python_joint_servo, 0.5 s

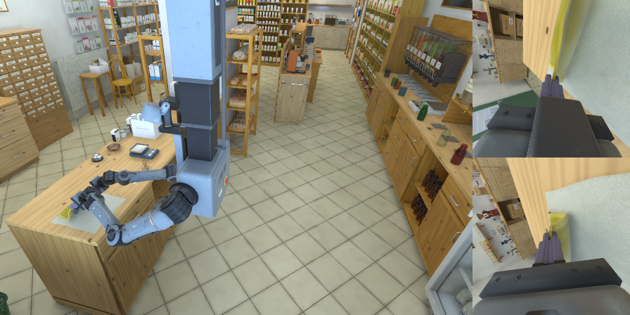R joints 45 5 -40 66 3 -58 -52, 771 -80 977, 79 -3 -61, -61 1 -79, 3. L joints 51 9 -48 64 -11 -55 -33, 775 67 977, 79 -3 -62, -62 1 -79, 3. Torso joints 448. Base. Camera -356 983 2050, 17 -83 -54, -98 -22 2
right.servo_j([0.785, 0.093, -0.696, 1.154, 0.052, -1.016, -0.900])
right.gripper.move(0.003)
left.servo_j([0.886, 0.164, -0.829, 1.122, -0.199, -0.957, -0.580])
left.gripper.move(0.003)
torso.move(0.448)
base.move(0.000, 0.000, 0.000)

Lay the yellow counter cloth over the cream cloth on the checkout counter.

right.servo_j([0.627, 0.124, -0.673, 1.341, 0.045, -1.154, -0.912])
right.gripper.move(0.000)
left.servo_j([0.729, 0.211, -0.769, 1.316, -0.294, -1.095, -0.536])
left.gripper.move(0.000)
